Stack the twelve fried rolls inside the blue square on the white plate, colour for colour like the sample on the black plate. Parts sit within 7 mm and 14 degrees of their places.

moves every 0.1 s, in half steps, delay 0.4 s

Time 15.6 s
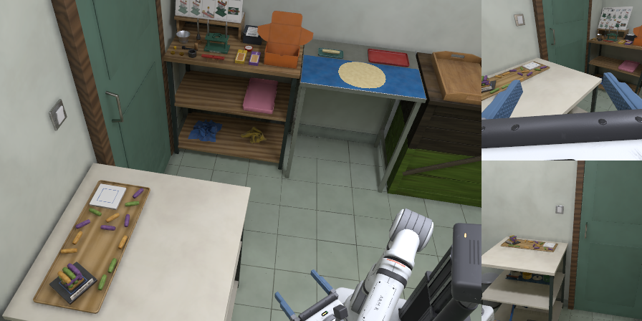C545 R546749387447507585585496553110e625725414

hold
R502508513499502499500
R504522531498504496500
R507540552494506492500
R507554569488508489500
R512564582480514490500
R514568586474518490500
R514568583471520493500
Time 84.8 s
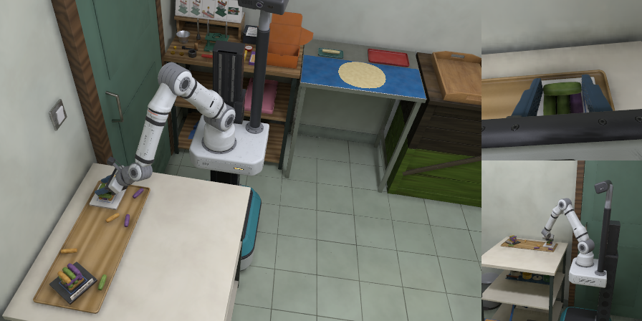C545 R370820527420559514517500598066e450710560

hold
R503480494500502500500
R506460484499504501500
R515450465495510506500
R525456449493518507500
R530470435492526506500
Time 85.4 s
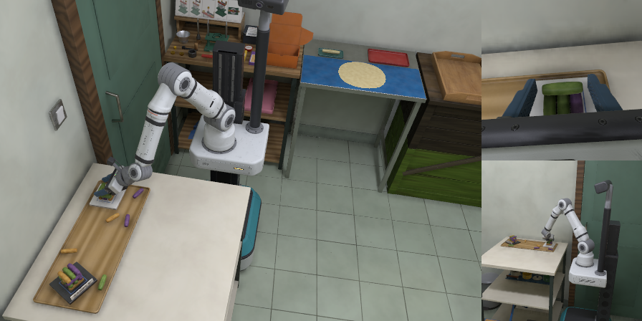C545 R370819526420559515518500598068e451709561

R535488432493532505500
R534506436496534499500
R534520442497534494500
R530532452497534492500
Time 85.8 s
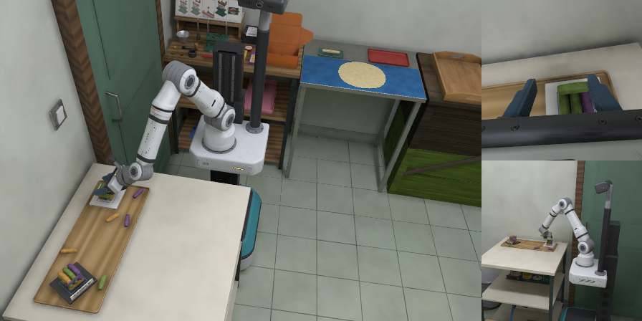C545 R374810519420556520527504596068e456709557

R526542459498534490500
R521548468501530490500
R517548478501524490500
R513542485502518491500
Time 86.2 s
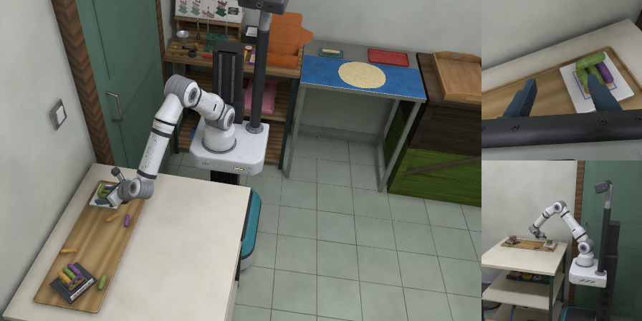C545 R381812506428559537550507587068e456718545

R509534490501514493500
R504522493501508496500
hold
hold
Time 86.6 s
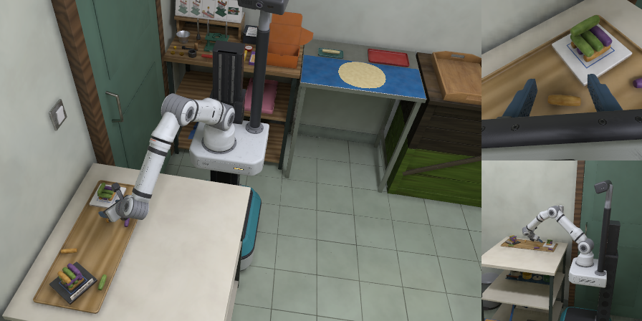C545 R386822500441563550566502575068e453730536

hold
R499512504500502500500
R497524506500504500500
R496526504
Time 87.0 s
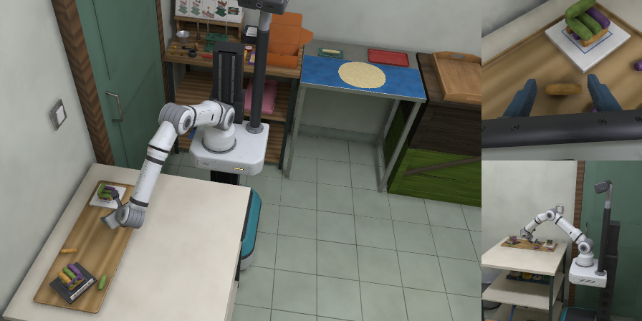C545 R387826498445564554570500571068e452733534

R496518504500502500483
R499510504
R499508501
hold
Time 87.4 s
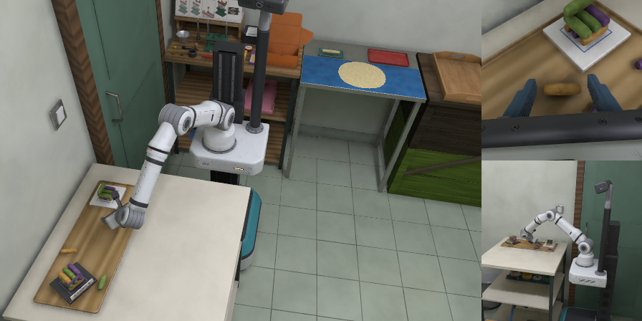C545 R386829499446564555571500570068e451735533

hold
hold
hold
hold
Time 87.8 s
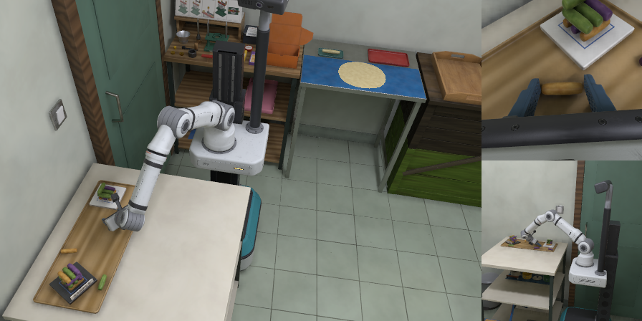C545 R386831499447564555572500570055e450736532

hold
hold
R496482510500498500500
R494464522499496501500
R490450526497486503500
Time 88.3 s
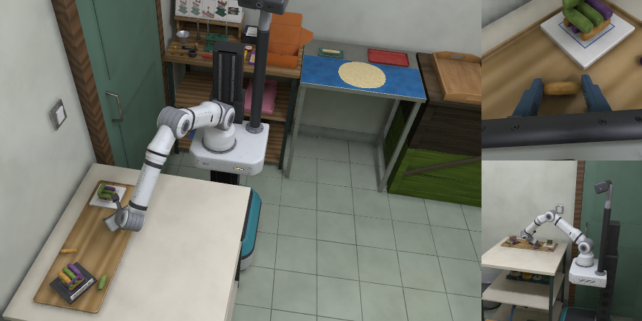C545 R386831499447564555572500570052e450736532

R488448525497476506500
R488452525499468507500
R487456526500464506500
R486464530502464504500
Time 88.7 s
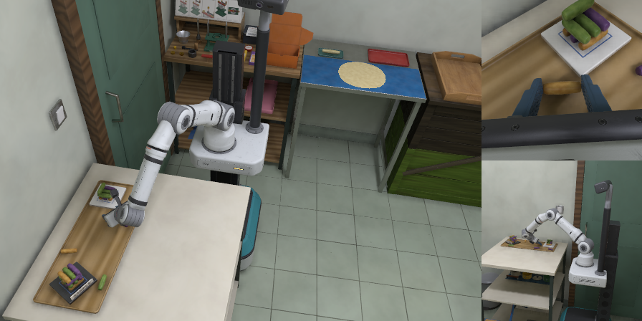C545 R384825503444564552568501573052e451730537

R486472536500464503500
R485486543503464500500
R484494547503466497500
R484500550503468494500
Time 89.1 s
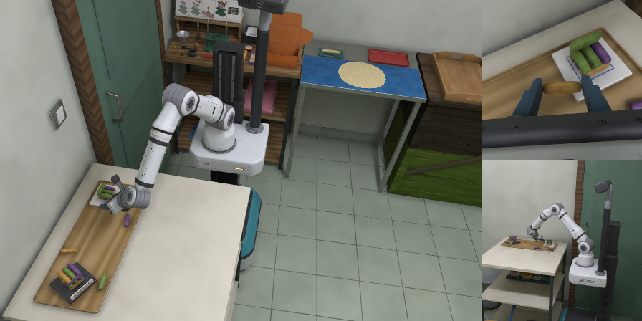C545 R381815509429561534546504589052e455717547

R485500552503472494500
R489500547503480494500
R490500537501486496500
R494500522
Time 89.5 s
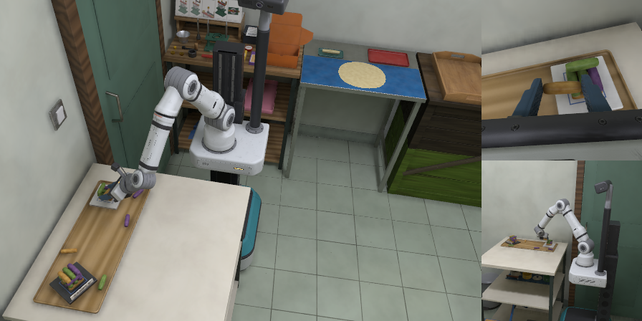C545 R378814518424562519525502597052e456708558

R498500509
hold
R500500500
hold
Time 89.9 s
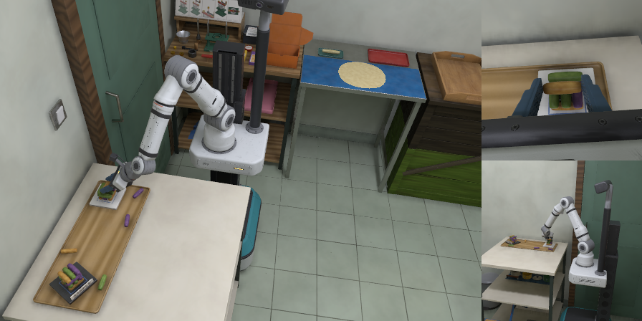C545 R376814526424564511514500599052e456704565

R500500500
R497512500
R493524499
R493526499
R494520500
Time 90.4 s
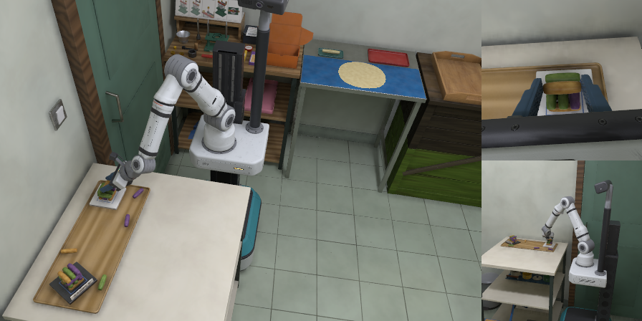C545 R376814526424564511514500599052e456704565

R499512501
R499506501500500500516
hold
hold
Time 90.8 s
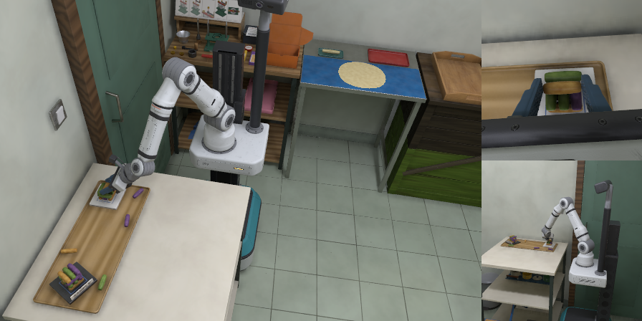C545 R375819525424564511514500599052e453707563

hold
hold
hold
hold
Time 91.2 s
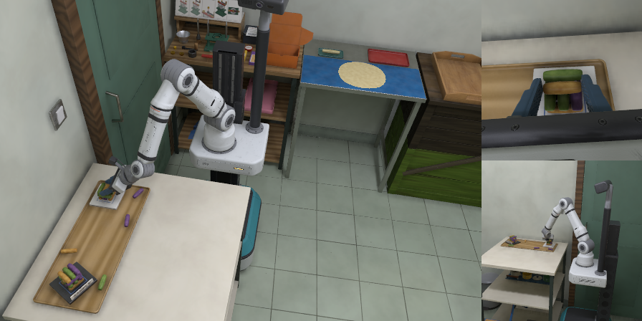C545 R375820526424564511514500599061e453707562

hold
R520488502499502499500
R541478505499504499500
R565472508494514500500
R578480509490526499500
R580500511493534496500
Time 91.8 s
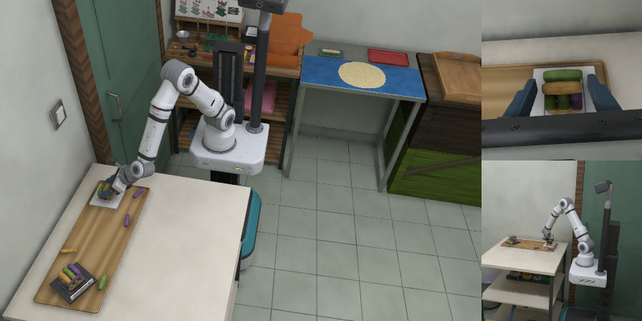C545 R376819526424564511515500599068e454706563

R577522514497536492500
R567538513500534492500
R560542511502532491500
R549538509504526493500
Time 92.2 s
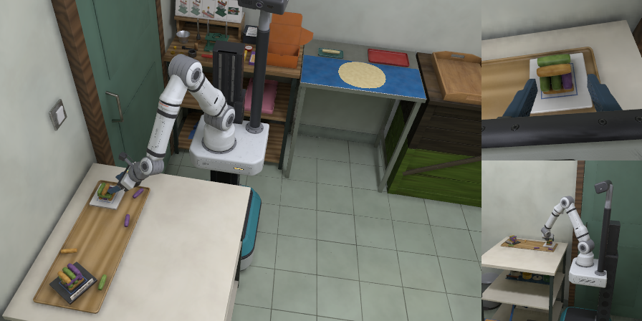C545 R389815527426565517527505596068e462703564

R537532507505516494500
R520518505503508497500
R509506502
hold
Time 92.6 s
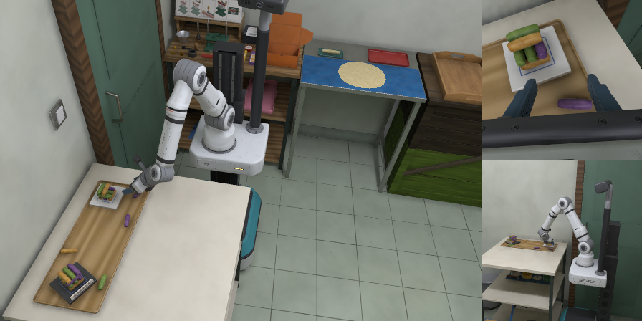C545 R403823530437569535550502586068e464706557

hold
R496510502500502500500
R494520503500504500500
R494522503500504500500
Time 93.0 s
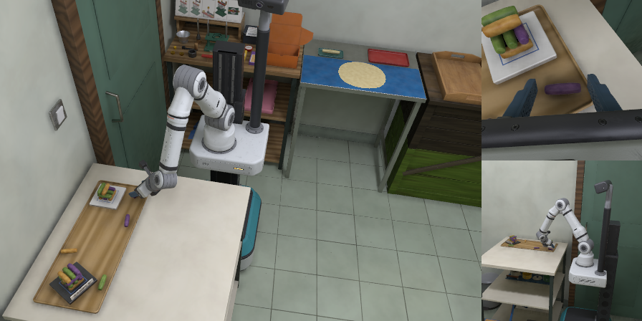C545 R406826531439570538553500585068e464707555

R496514502500502500483
R497508503
R499506501
hold
